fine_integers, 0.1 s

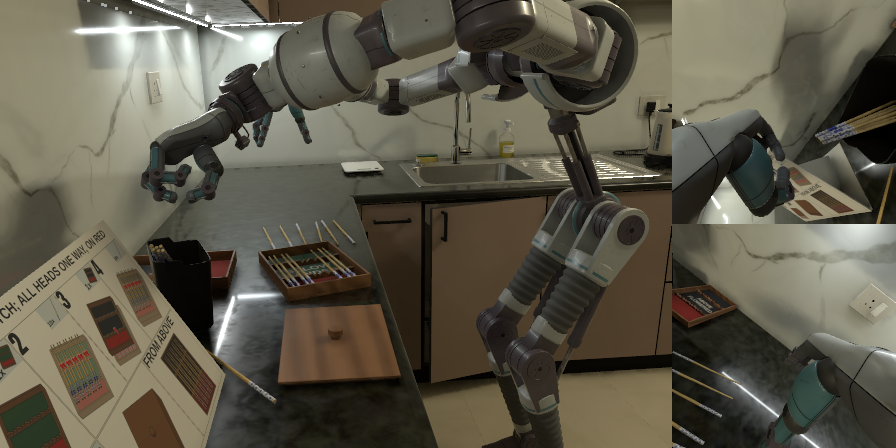R 677 -332 1066, 0 0 -100, 100 0 0, 119, tips 21 -14 152, 30 130 154, 6 130 154. L 911 442 1078, 3 71 -71, -99 -9 -13, 3, tips 24 -41 133, 27 -75 135, 9 -54 93. Base. Camera 814 1361 1284, -16 -95 -28, -98 18 -4
67725,-33191,106604,22200,22205,-45,11900,2128,-1357,15191,2995,12967,15357,573,13036,15448,91066,44237,107794,-18541,16061,6358,269,2436,-4140,13350,2680,-7463,13490,867,-5434,9292,0,0,0

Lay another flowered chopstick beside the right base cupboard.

67634,-33157,106646,22199,22214,-20,11900,2124,-1353,15192,2996,12954,15362,572,13022,15453,91714,42277,105976,-19183,16015,7136,280,2461,-4134,13343,2672,-7480,13498,862,-5514,9275,-19,3,-1
